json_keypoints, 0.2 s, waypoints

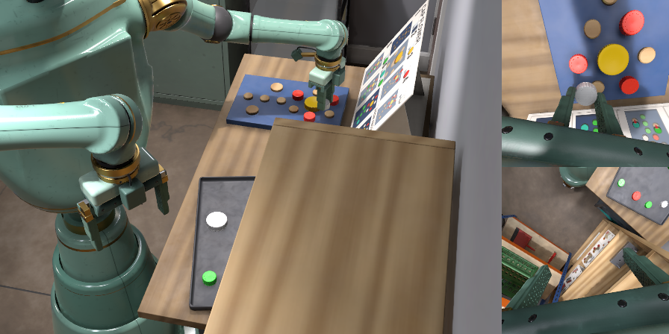R 482 -93 478, 0 0 -100, 0 100 0, 110. L 96 676 83, 1 -2 -100, -31 95 -3, 31. Base. Camera 1225 -389 1348, -58 42 -70, 61 79 -3
{"right": {"points": [481.6, -92.9, 597.9, 481.6, -157.6, 477.8, 481.7, -27.6, 478.1]}, "left": {"points": [95.5, 678.5, 203.3, 88.6, 699.6, 82.7, 104.4, 651.6, 84.0]}, "base": [0.0, 0.0, 0.000]}

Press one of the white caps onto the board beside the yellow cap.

{"right": {"points": [481.9, -93.1, 597.9, 481.8, -157.8, 477.7, 481.9, -27.8, 478.0]}, "left": {"points": [93.9, 695.3, 194.9, 87.8, 713.7, 74.8, 101.6, 675.3, 75.1]}}
